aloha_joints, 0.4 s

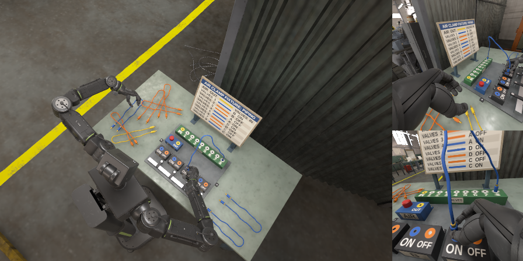R joints 63 55 -99 120 18 -27 114, 441 -55 80, -9 70 -70, 100 7 -6, 3, tips 11 28 104, 14 48 105, 5 37 53, -9 36 47, -18 35 43. L joints 44 111 -55 104 151 -57 -27, 372 422 282, -15 -55 -82, -97 26 0, 24, tips 13 -21 104, 18 -58 105, 3 -58 105, -10 -58 102, -23 -60 92. Torso joints 811. Base. Camera 85 -353 1652, 32 28 -90, 79 -61 10
[0.770, 1.937, -0.956, 1.806, 2.637, -0.993, -0.467, 0.30, 0.013, -0.021, 0.104, 0.018, -0.058, 0.105, 0.003, -0.058, 0.105, -0.010, -0.058, 0.102, -0.023, -0.060, 0.092, 1.099, 0.959, -1.722, 2.091, 0.323, -0.468, 1.981, 0.03, 0.011, 0.028, 0.104, 0.014, 0.048, 0.105, 0.005, 0.037, 0.053, -0.009, 0.036, 0.047, -0.018, 0.035, 0.043, 0.811, 0.000, 0.000, 0.000]

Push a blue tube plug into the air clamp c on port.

[0.770, 1.936, -0.960, 1.807, 2.638, -0.989, -0.471, 0.30, 0.013, -0.021, 0.105, 0.018, -0.058, 0.105, 0.003, -0.058, 0.105, -0.010, -0.059, 0.102, -0.023, -0.061, 0.091, 1.083, 0.949, -1.725, 2.070, 0.292, -0.457, 1.998, 0.00, 0.018, 0.055, 0.092, 0.019, 0.021, 0.091, 0.005, 0.037, 0.054, -0.009, 0.036, 0.046, -0.018, 0.035, 0.043, 0.813, 0.000, 0.000, 0.000]
